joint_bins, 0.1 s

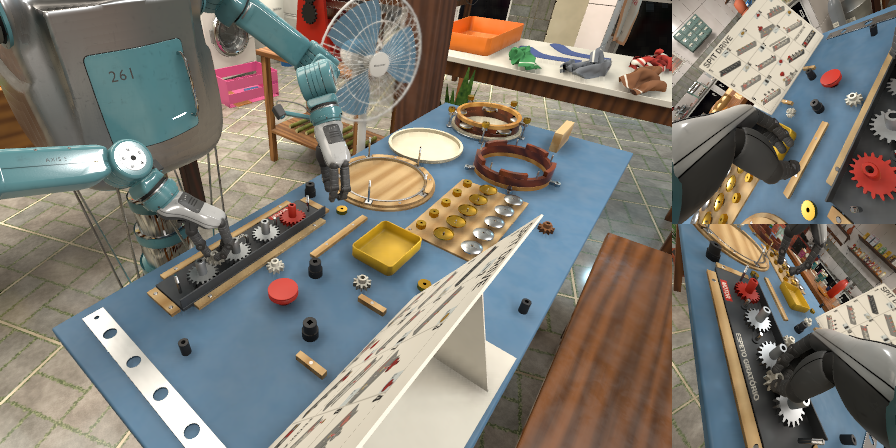R joints 71 41 -106 121 20 -54 68, 387 -80 39, 2 0 -100, 80 60 1, 6, tips 15 37 124, 24 57 125, 6 58 125. L joints 41 41 -48 112 37 -71 29, 486 160 103, 0 0 -100, -91 41 0, 21, tips 15 -29 124, 24 -65 125, 7 -65 125. Torso joints 356. Base. Camera 948 -388 560, -51 62 -60, 77 64 1

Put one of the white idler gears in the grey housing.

128 128 128 128 128 128 128 0 129 122 130 129 130 129 128 130 129 128 128 128 128 128 128 128 56 128 128 128 128 128 128 128 128 128 128 128 128 128
